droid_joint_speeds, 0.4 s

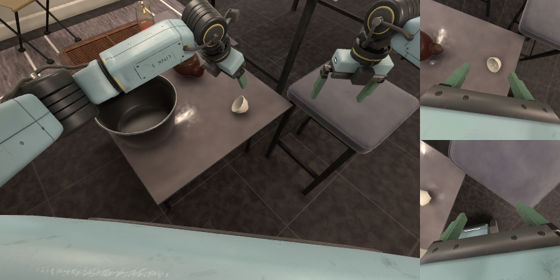R joints 66 40 -67 76 -109 92 -148, 533 -289 154, 0 0 -100, 0 -100 0, 110. L joints 59 13 -62 77 -131 73 14, 574 -1 160, 36 -30 -88, -63 -78 0, 86. Torso joints 11. Camera 90 7 579, 53 6 -85, 10 -99 0

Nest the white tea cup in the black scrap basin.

[0.00, 0.00, 0.00, 0.00, 0.00, 0.00, 0.00, 0.00, -0.14, -0.07, -0.04, -0.44, 0.34, -0.60, -1.02, 0.22, 0.000]
